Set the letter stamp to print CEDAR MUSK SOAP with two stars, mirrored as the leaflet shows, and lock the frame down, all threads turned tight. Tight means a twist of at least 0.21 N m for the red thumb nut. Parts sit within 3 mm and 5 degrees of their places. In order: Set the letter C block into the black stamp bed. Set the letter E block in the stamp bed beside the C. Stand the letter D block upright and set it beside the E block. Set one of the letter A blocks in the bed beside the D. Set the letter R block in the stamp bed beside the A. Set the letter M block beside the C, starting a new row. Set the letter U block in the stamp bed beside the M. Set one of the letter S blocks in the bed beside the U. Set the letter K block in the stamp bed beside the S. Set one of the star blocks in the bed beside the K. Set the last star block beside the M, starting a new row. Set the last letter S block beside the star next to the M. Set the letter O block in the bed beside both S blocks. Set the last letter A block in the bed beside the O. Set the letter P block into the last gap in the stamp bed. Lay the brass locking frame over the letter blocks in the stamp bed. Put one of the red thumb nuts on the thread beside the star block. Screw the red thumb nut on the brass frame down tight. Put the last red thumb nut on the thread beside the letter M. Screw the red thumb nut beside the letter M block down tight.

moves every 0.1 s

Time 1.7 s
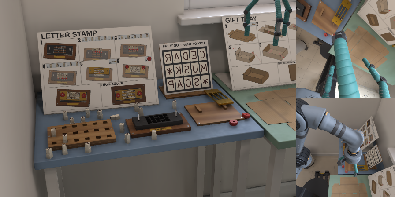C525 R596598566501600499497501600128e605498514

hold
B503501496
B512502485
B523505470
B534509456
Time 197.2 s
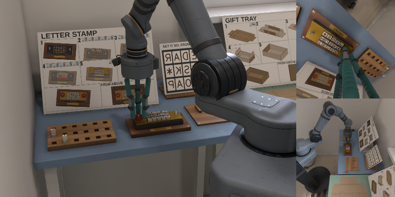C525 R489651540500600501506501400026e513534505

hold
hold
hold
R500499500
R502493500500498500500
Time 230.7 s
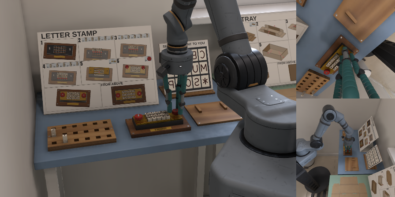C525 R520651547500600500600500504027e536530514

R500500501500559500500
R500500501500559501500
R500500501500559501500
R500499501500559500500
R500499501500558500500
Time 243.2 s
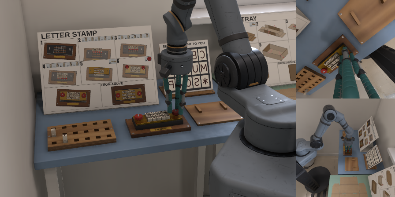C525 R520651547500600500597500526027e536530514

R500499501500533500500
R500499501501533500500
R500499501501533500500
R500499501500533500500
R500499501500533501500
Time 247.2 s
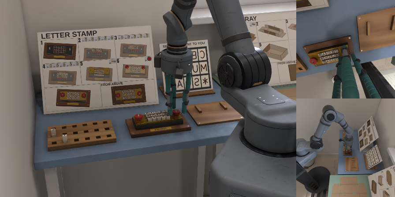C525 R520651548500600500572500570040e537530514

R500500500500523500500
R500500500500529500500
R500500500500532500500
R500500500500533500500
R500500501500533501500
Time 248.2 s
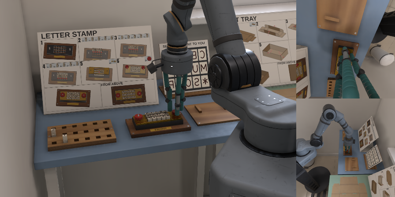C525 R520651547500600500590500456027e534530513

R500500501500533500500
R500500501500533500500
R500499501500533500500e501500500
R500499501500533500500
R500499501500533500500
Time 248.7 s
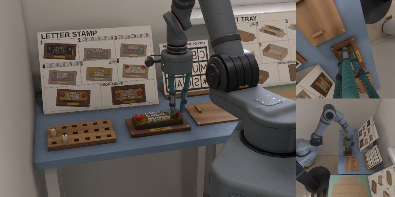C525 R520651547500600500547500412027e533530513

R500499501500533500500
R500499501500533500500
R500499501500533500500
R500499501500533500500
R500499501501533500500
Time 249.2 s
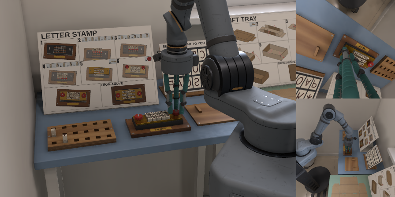C525 R520651547500600500493500400027e532531512

R500499501501533500500
R500499501500533501500
R500500500500495500500
hold
hold
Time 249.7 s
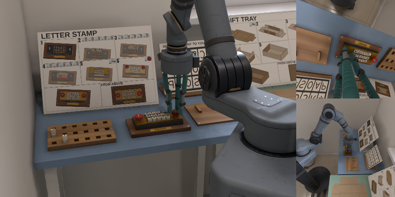C525 R520651547500600500473500404027e531531511

hold
R500500500500499500500
R500500500500500500500
R500500500500506500500
R500500500500512500500
R500500500500514500500
R500500500500512500500
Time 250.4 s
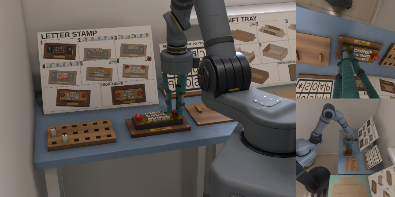C525 R520651547500600500463500407027e531531511

R500500500500507500500
R500500500500503500500
hold
hold
R500500500500504500500
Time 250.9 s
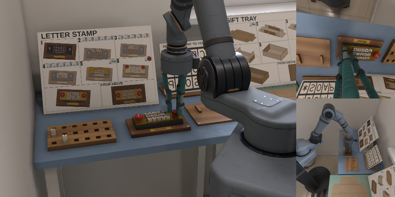C525 R520651547500600500455500411026e531531511

R500500500500507500500
R500500500500506500500
hold
hold
R500500500500504500500
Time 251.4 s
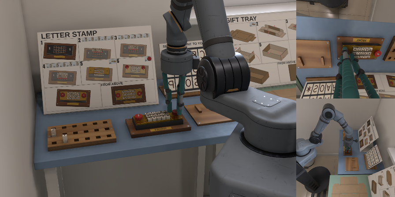C525 R520651547500600500449500414026e530531511

R500500500500508500500
hold
hold
hold
R500500500500505500500
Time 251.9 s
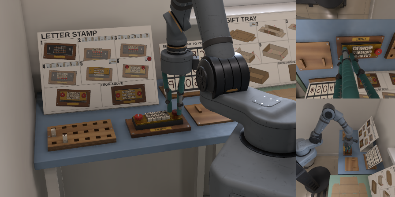C525 R520651547500600500444500417026e530531510

R500500500500508500500
R500500500500506500500
R500500500500503500500
hold
hold
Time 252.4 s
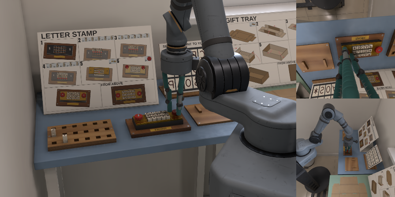C525 R520651547501600500438500421026e530531510

R500500500500501500512
hold
hold
hold
hold
hold
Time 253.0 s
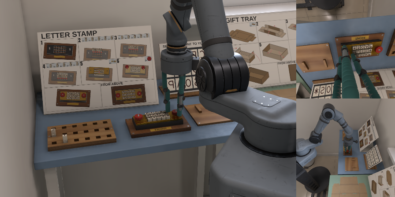C525 R520651547501600500438500422038e530531510

R500495500
R500485500500498500500
R501476498500492500522
R503471495500484500500
R506469490500476500500
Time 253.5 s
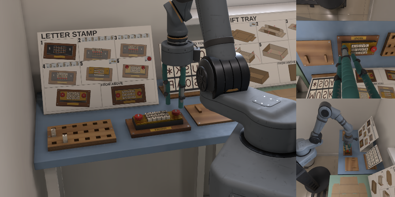C525 R520642547500600501448501415043e533527504

R509468485499469500500
R511469481499469500500
R512473480499476500500
R509480484499485500500
R505489490499493500500
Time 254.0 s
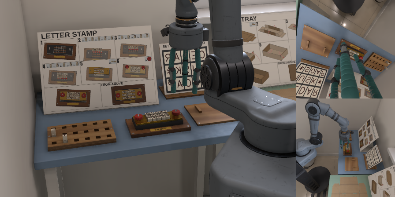C525 R525627539500600501489501401060e541521489

R502495496
R501499499
hold
hold
hold
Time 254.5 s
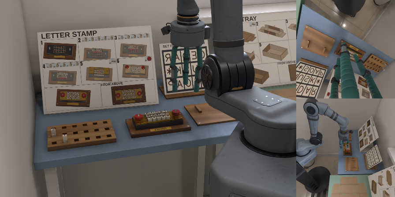C525 R526625537500600500493500400060e541520488

hold
hold
hold
hold
hold
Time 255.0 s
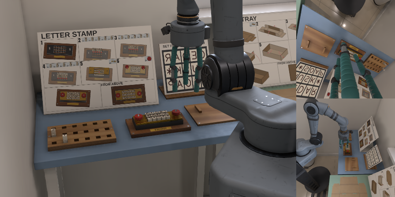C525 R526625537500600500493500400060e541521488

hold
hold
hold
hold
hold
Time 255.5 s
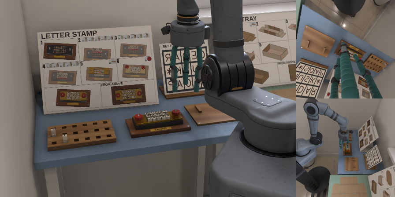C525 R526625537500600500493500400060e541521488

done
